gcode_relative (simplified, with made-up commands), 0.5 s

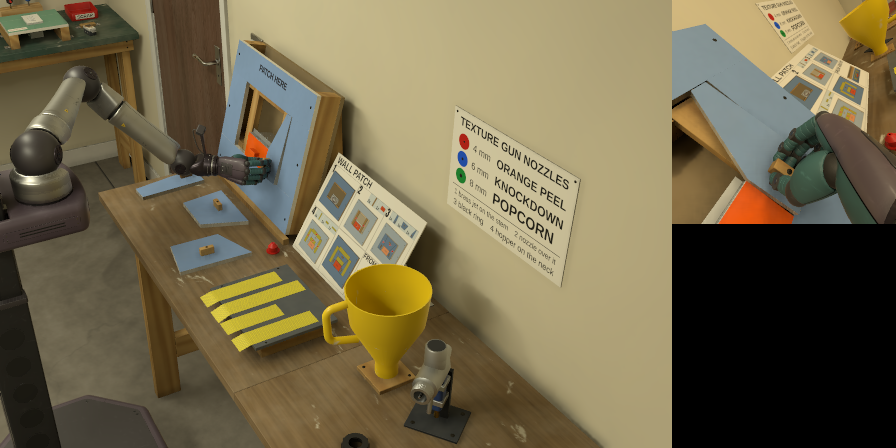R 689 58 183, 98 5 -17, 7 -99 12, 9, tips 15 32 124, 21 56 125, 4 55 124, -13 53 122, -28 54 109. Base. Camera -215 -1934 1334, 42 74 -53, 87 -49 1

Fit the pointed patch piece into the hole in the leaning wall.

G91 G1 X6.7 Y-0.3 Z-4.1 A0.1 B-2.6 C-0.2 S0.0
